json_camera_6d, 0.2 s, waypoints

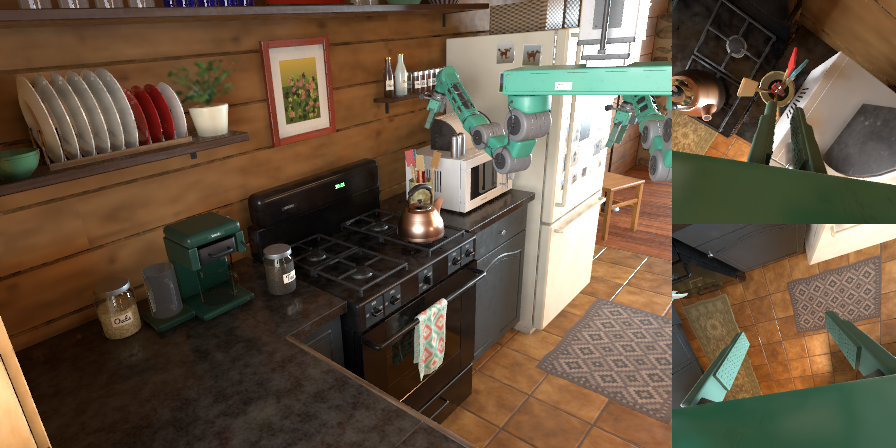R 1181 -346 1987, -12 87 48, 72 -26 64, 104. L 429 -450 2197, -28 85 44, 45 -29 85, 19. Base. Camera 816, -8 -93 -36
{"right": {"position": [1.181, -0.346, 1.987], "rotation": [-0.682, -0.426, 0.594, 0.721, -0.256, 0.644], "gripper": 0.104}, "left": {"position": [0.429, -0.450, 2.197], "rotation": [-0.850, -0.432, 0.302, 0.448, -0.290, 0.846], "gripper": 0.019}, "base": [0.000, 0.000, 0.000]}

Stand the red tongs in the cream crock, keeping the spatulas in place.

{"right": {"position": [1.181, -0.346, 1.987], "rotation": [-0.682, -0.425, 0.595, 0.721, -0.256, 0.644], "gripper": 0.104}, "left": {"position": [0.396, -0.424, 2.227], "rotation": [-0.893, -0.358, 0.273, 0.376, -0.258, 0.890], "gripper": 0.019}, "base": [0.000, 0.000, 0.000]}
